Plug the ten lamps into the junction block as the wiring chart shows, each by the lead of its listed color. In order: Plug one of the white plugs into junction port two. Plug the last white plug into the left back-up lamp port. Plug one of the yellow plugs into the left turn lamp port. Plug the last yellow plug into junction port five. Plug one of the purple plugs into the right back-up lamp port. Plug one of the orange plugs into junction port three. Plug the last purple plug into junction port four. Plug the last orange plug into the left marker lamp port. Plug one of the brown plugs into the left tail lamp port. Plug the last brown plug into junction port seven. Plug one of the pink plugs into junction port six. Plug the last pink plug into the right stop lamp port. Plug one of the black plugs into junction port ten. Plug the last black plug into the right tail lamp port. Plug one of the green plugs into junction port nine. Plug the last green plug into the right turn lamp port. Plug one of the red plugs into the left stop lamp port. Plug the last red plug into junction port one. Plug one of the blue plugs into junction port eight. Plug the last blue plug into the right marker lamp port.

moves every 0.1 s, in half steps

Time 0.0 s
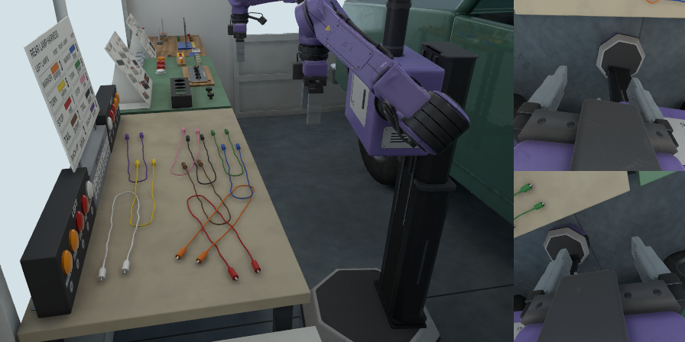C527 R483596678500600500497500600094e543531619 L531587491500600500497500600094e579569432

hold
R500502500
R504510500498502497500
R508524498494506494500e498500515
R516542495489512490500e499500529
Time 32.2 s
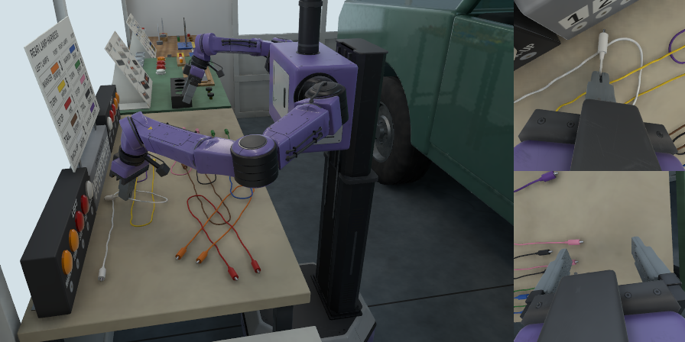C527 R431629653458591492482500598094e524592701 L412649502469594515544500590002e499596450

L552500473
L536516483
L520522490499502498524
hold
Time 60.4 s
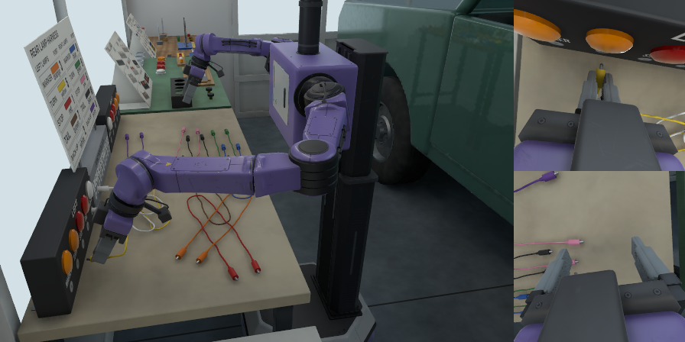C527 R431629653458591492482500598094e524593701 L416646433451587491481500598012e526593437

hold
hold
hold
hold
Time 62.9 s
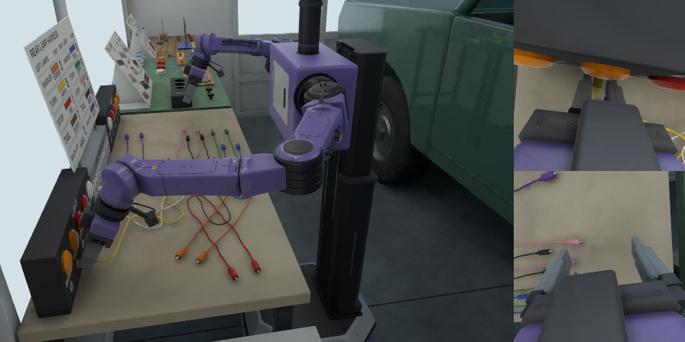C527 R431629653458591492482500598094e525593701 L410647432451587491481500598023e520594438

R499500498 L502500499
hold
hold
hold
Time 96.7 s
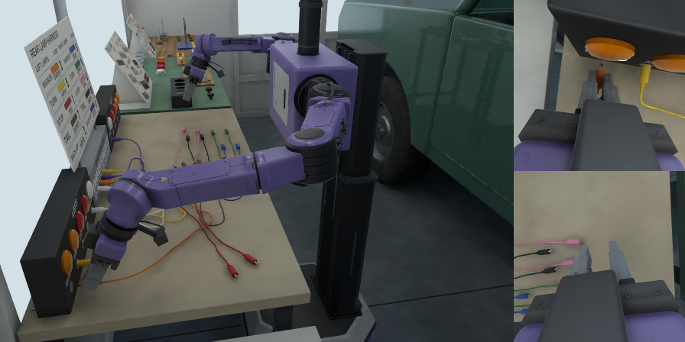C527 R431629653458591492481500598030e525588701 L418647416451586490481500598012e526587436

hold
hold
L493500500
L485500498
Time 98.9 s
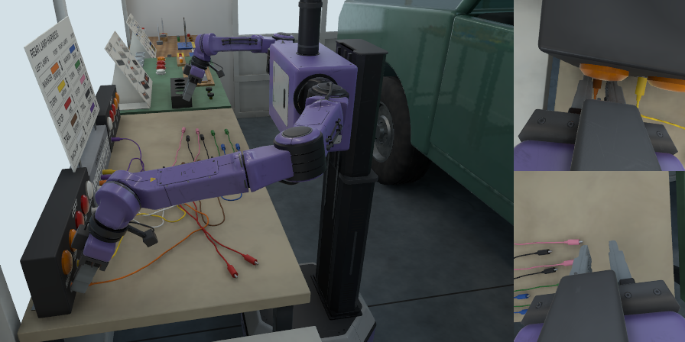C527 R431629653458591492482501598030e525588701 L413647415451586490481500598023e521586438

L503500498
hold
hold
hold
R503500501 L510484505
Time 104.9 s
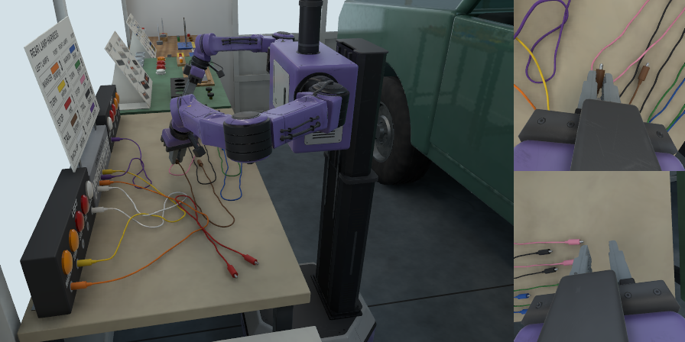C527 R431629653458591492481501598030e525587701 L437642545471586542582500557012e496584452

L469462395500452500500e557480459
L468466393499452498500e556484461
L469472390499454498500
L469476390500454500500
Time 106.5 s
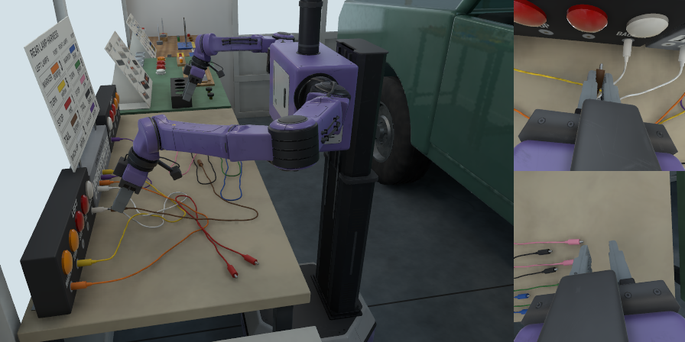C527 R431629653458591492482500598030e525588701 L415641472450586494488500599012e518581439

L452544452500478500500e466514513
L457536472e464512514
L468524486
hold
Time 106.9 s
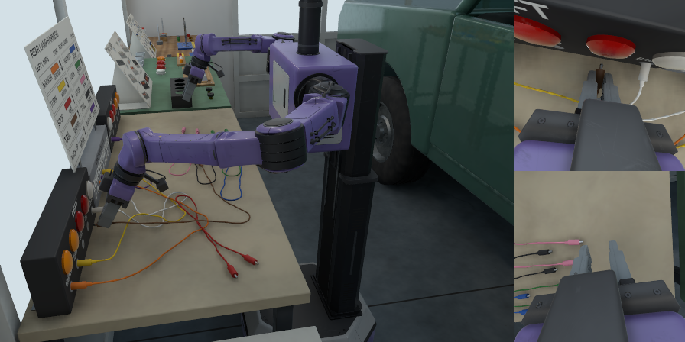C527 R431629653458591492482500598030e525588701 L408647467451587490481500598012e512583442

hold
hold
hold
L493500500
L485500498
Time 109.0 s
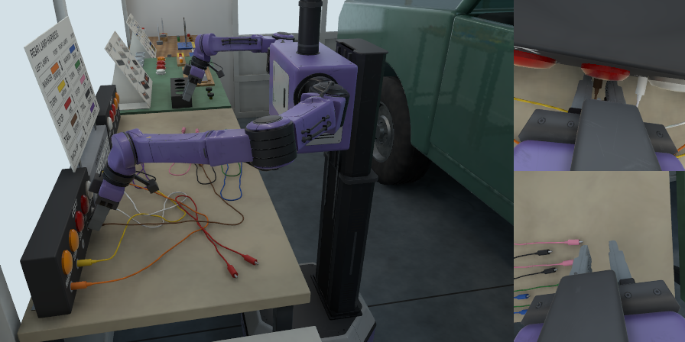C527 R431629653458591492482501598030e525588701 L403647467451587490481500598023e507583444

L502500499
R501498497
hold
hold
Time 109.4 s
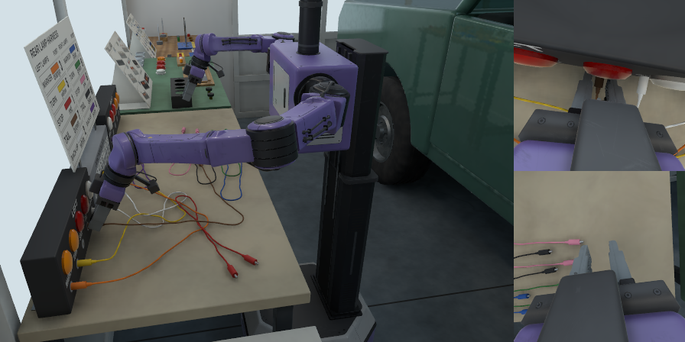C527 R431629653458591492482500598030e525588701 L403647466451587490481500598023e508583444

R501500502 L499500503
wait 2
R500500500
L505492501
L516476504
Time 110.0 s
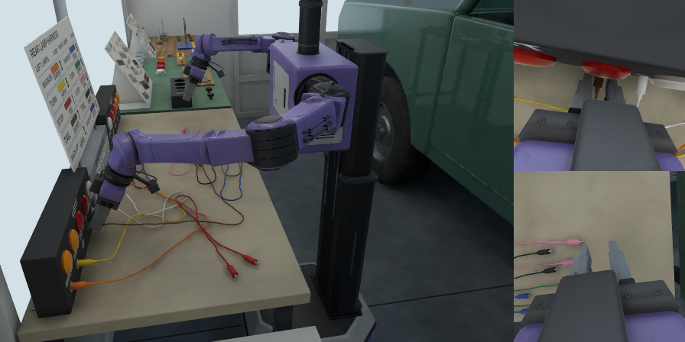C527 R431629653458591492481501598030e525588701 L403647466451587490481500598023e508583444

L534462517500506500500e528494485
L551454537500514500500e541494480
L561458562500526500500
L565466585500536500500
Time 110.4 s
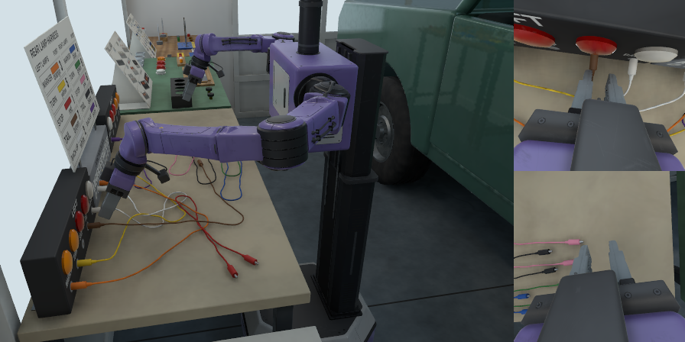C527 R431629653458591492481501598030e525587701 L410640472450586494487500599023e513582441

L564478602500542500507
L561486613500546500500
L557492618500546500500
L556496620500546500500e495500503
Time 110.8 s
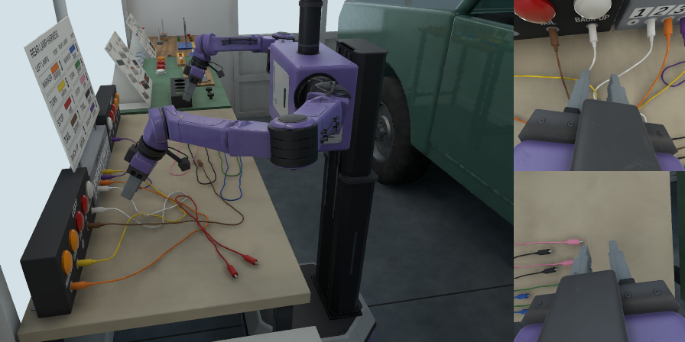C527 R431629653458591492482501598030e525587701 L420637489450586506512501599030e517581439

L554500621502546499500e487502506
L554502621502548499500e483506506
L553504620502548499500
L553506620500548500500
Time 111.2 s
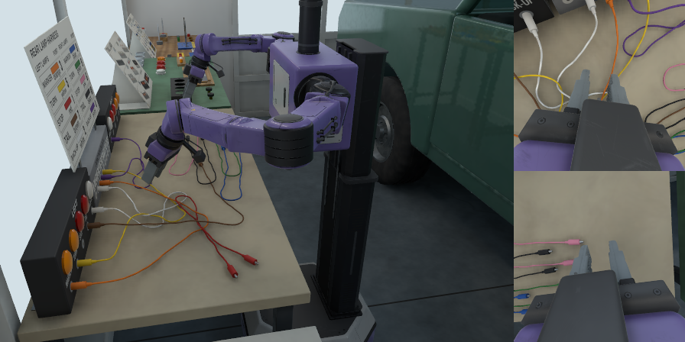C527 R431629653458591492481501598030e525587701 L429637510453586519539500592030e515581440

L552510618500546500500
L553510620500546500500
L553512620502546499500e451504527
L553514620502546499500e445506533
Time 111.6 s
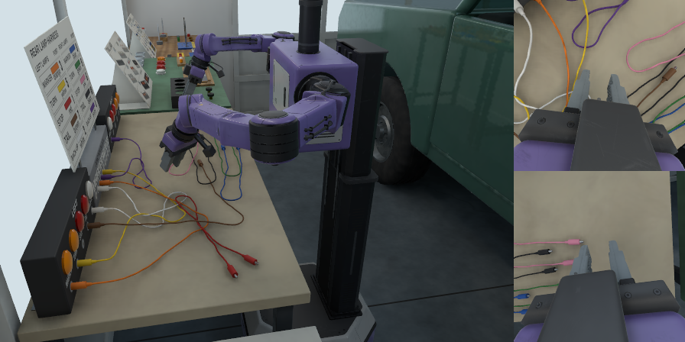C527 R431629653458591492482501598030e525587701 L438638530460586531562501579030e507580444

L552516618500546500500e439508542
L554514617500546500500e436506548
L552516613500544500500e437508547
L550516606502542499500e441512550
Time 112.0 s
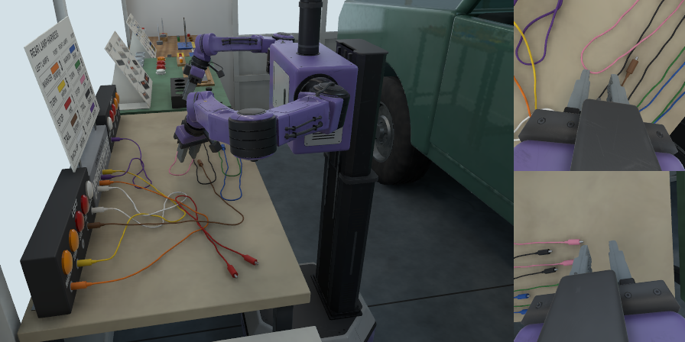C527 R431629653458591492482500598030e525588701 L447641550470587540580501560030e497582451

L541514587502536499500e451510543
L533512566500528500500e461510540
L521506543500518500500
L512504523
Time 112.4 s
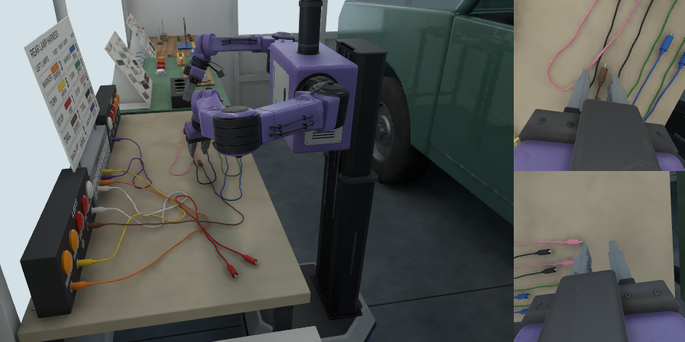C527 R431629653458591492482500598030e525588701 L453643562478587545590500544030e489583458

hold
L501500502
hold
hold
L504516502500508500494
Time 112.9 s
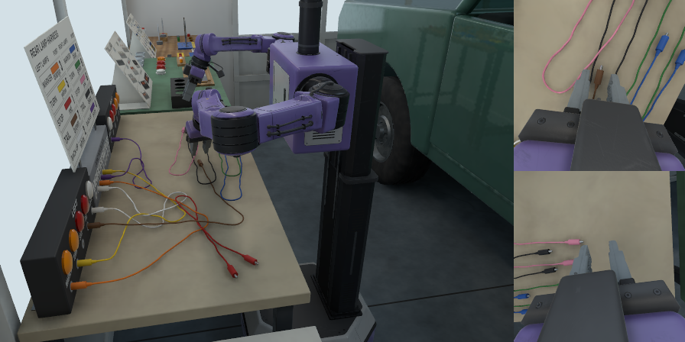C527 R431629653458591492482500598030e525588701 L454643563478587545590500543030e489583459

L505534504500514500500
L507548503500514500500
L504550502500512500500
L503542501
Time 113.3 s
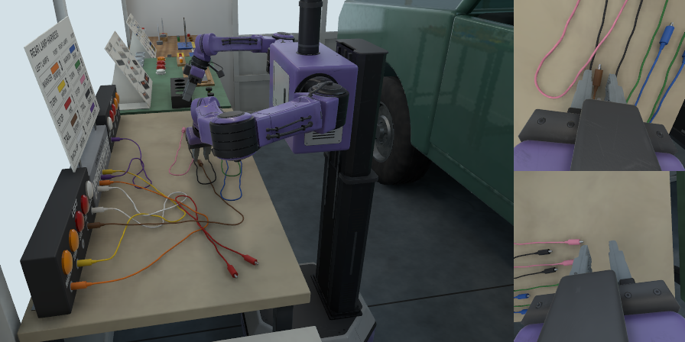C527 R431629653458591492481501598030e525588701 L454650564482587547593500536024e488587459

L503530501
L500518500
hold
hold
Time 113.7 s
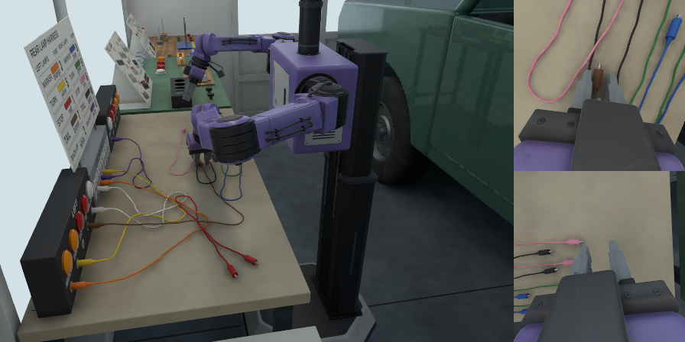C527 R431629653458591492481500598030e525588701 L455654564482587547594500535024e488588460

hold
L500502500500500500476
hold
hold
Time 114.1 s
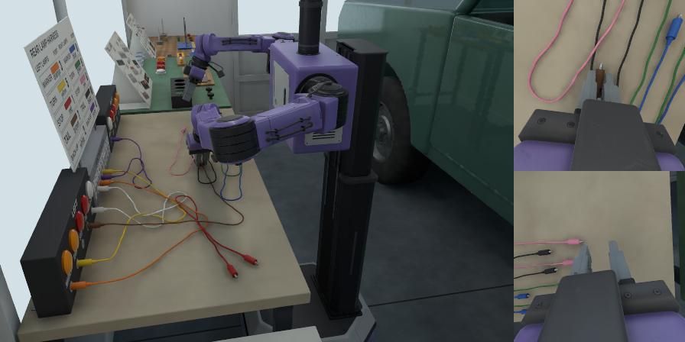C527 R431629653458591492481501598030e525588701 L454654564482586547594501535013e488588460

hold
hold
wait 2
L500490500e502502496
L496478500501496497500
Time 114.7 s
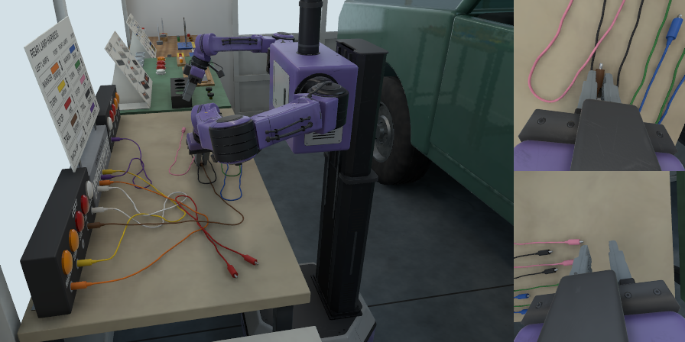C527 R431629653458591492481500598030e525588701 L454653564482587547594501535013e488588460

L483464499502488499500
L475458497500478500500
L479468496500480500500
hold
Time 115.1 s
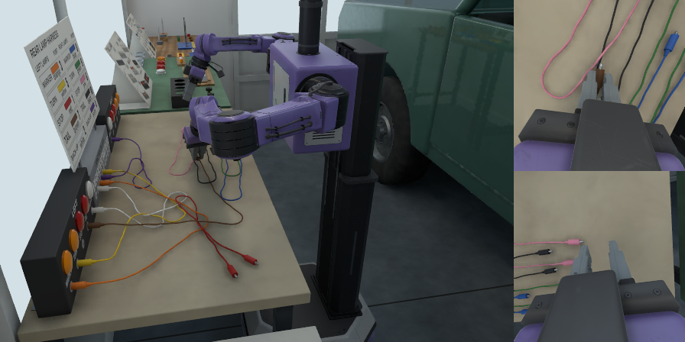C527 R431629653458591492482500598030e525588701 L451647564478586545590500543013e488585460

hold
hold
hold
L479484496500486500500
L457470495500470500500e491482512
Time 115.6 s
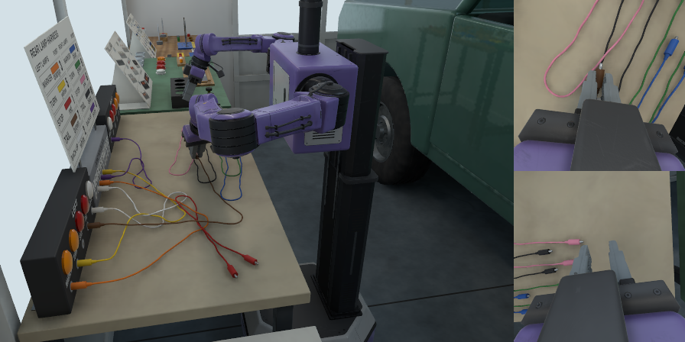C527 R431629653458591492481500598030e525588701 L450646564477586545589500546013e488584460

L439462492500458500500e489472516
L434464491500454500500e486474520
L431468490498452501500e484472524
L430470489498452501500
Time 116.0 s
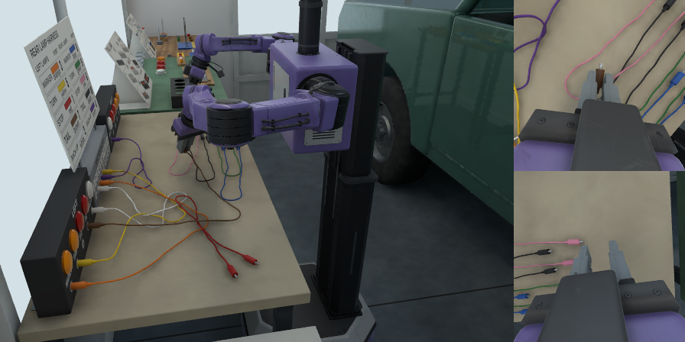C527 R431629653458591492482500598030e525588701 L440640562467587537574500567013e486580463

L428474490499452503500
L426478489501452502500
L426484489501452502500e479482538
L425488487500454500500e479488538
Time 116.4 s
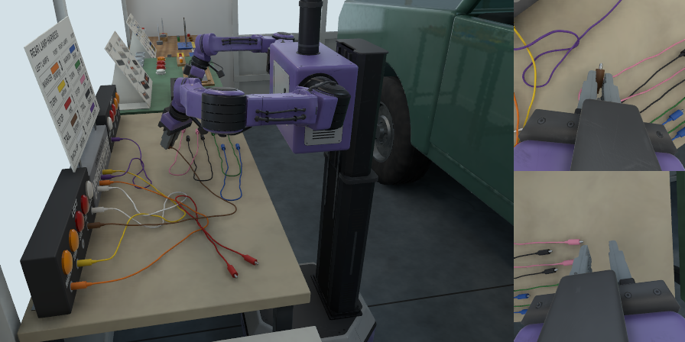C527 R431629653458591492482500598030e525588701 L427637560457587526553500585013e482575469

L427492488500454500500
L427496488500454500500
L427500488499452503500
L429506487499452503500e476496554
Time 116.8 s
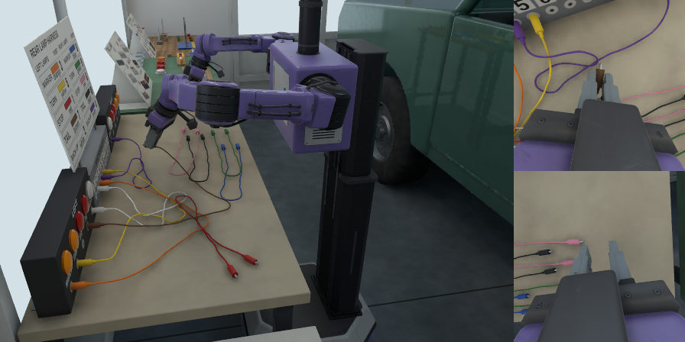C527 R431629653458591492482500598030e525588701 L415636558452587514528500596013e478573477

L429512487499452503500e477502556
L432520487500454500500e477510558
L435526485500454500500e478514560
L438530486500454500500
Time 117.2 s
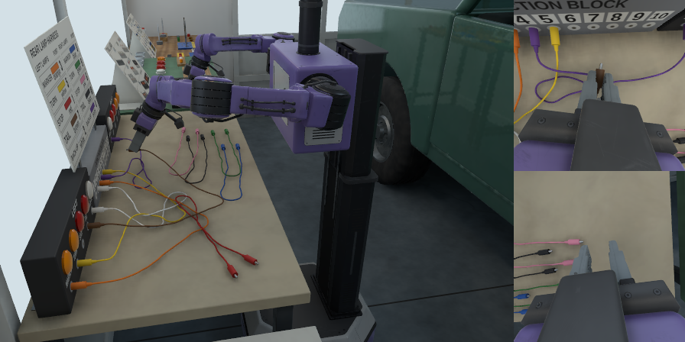C527 R431629653458591492482500598030e525588701 L403639556450587500500500600013e475574487

L441536487501462502500
L446538488501472502500
L452536489
L462528490500494500500
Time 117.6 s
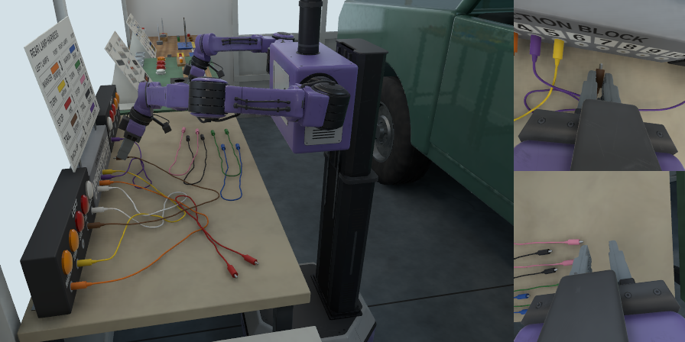C527 R431629653458591492482500598030e525588701 L394645554451587491482500598013e472578495

L475518494
hold
hold
hold
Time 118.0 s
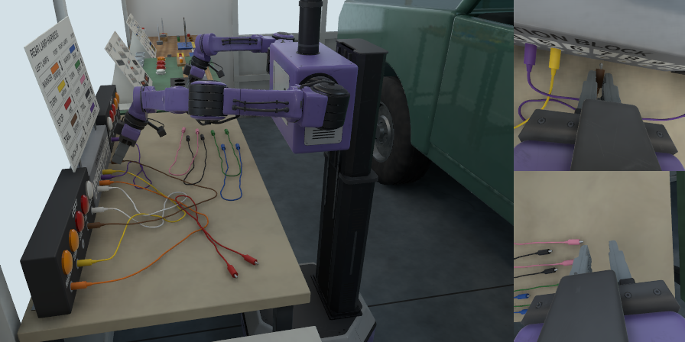C527 R431629653458591492481501598030e525588701 L391647553451587490481500598013e471580497

L492500498
L484500496
L476500496
L474498495e499514510
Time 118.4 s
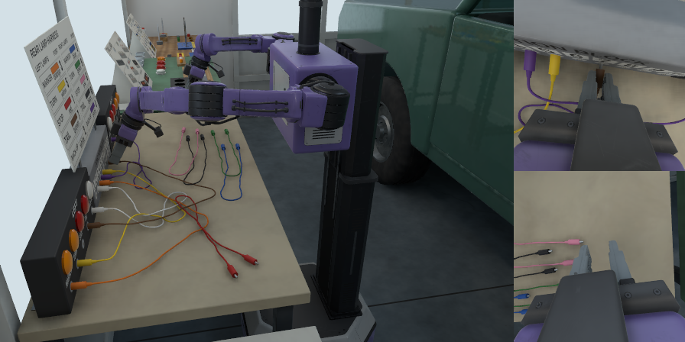C527 R431629653458591492482501598030e525588701 L388647553451587490481500598013e471580498

L471498494
L465498493
L468498494
hold
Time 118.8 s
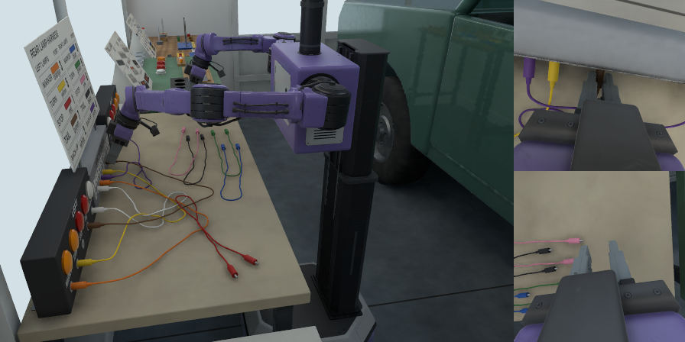C527 R432628653458590492481500598030e525588701 L386647553453588491481500598013e471583501

L478500495
hold
hold
L491502496
L502502499
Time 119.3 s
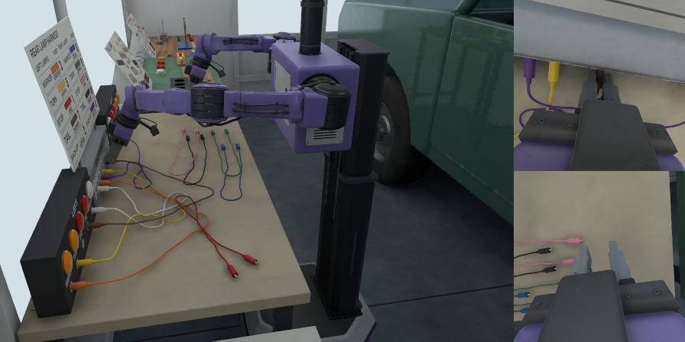C527 R432628653458590492481500598030e525588701 L386647552453588491481500598013e471583501

hold
L503502501
hold
hold
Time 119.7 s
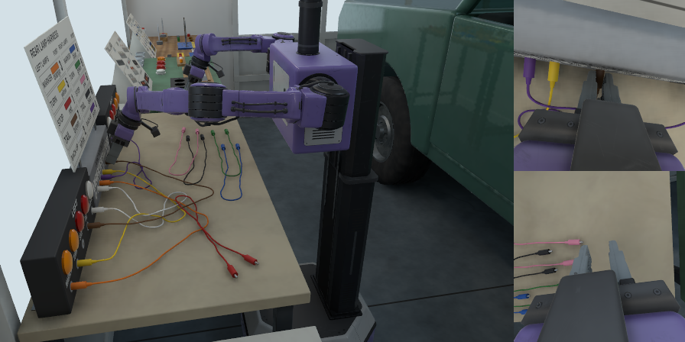C527 R431629653458591492482501598030e525588701 L386647552451587491481500598013e471581500

hold
L502500499500500500511
hold
hold
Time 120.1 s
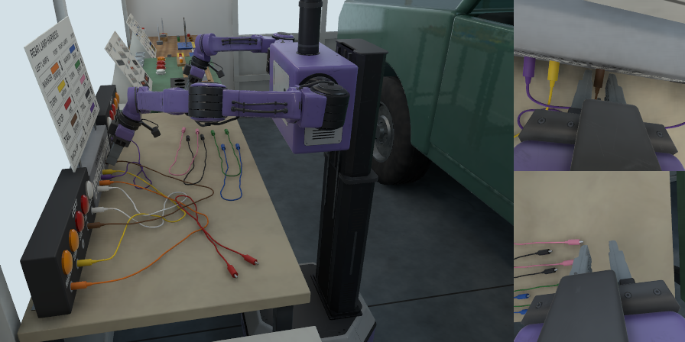C527 R431629653458591492482501598030e525588701 L386647552451586490481500598024e471581499

hold
L500500500
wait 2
L513484502
L527466502e504480479
L545454496500510500500
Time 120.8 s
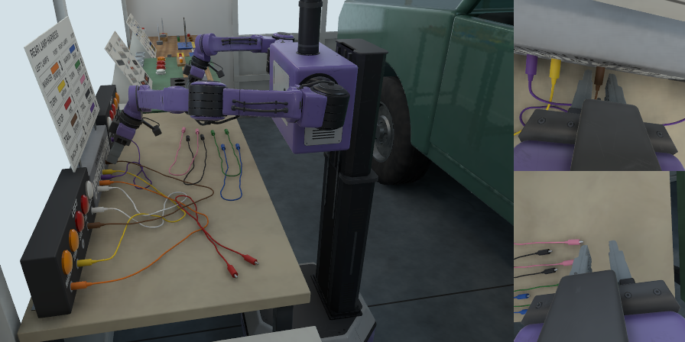C527 R431629653458591492481501598030e525588701 L388645553451586490481500598024e471580498

L558452488500522500500
L567462471500534500500
L571474455500542500507e538480388
L570486442499546498500e547496381
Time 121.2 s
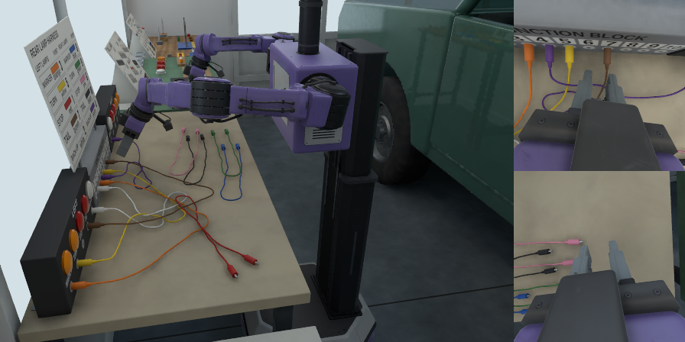C527 R431629653458591492481501598030e525588701 L398638549449586498497500600031e475574484

L566494432499548498500e556506380
L563500430499548498500e562518386
L562506428502548499500e569518393
L562510428502548499500e576524398
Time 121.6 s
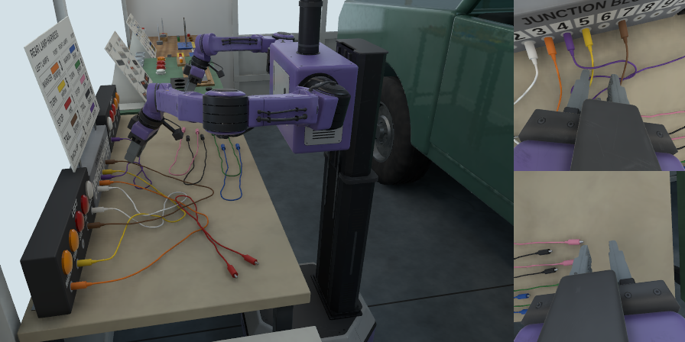C527 R431629653458591492481501598030e525588701 L409637538451586512524500597031e485576465

L561512426500548500500e580524408
L556512431500546500500e578526420
L551512437499542498500e569522437
L540512450499534498500e556518454
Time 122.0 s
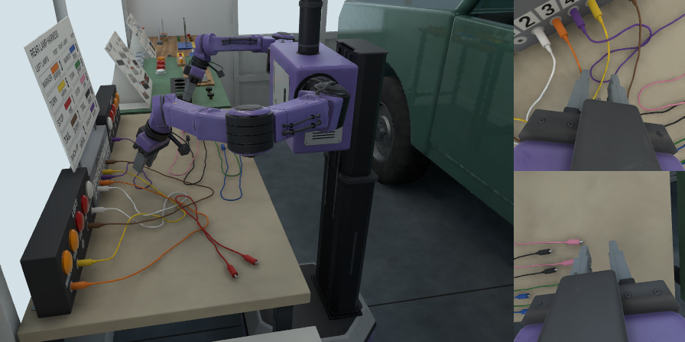C527 R431629653458591492481501598030e525588701 L419639526456586525549500587031e498580450

L529508464499526498500e543514467
L518506480
hold
hold
